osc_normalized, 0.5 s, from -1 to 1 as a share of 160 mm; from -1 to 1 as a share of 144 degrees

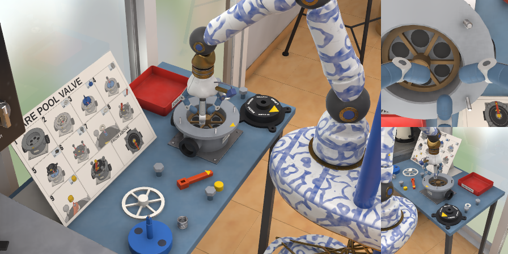R 440 89 115, 0 0 -100, 52 86 0, 35, tips 0 -25 132, 22 13 133, -22 13 133. Base. Camera -188 1262 1195, 38 -66 -64, -87 -49 0

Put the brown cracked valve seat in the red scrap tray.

[0.033, -0.170, -0.210, 0.000, 0.000, 0.000, 0.51, 0.000, 0.000, 0.000, 0.000, 0.000, 0.000, 0.000, 0.000, 0.000, 0.000, 0.000, 0.000]
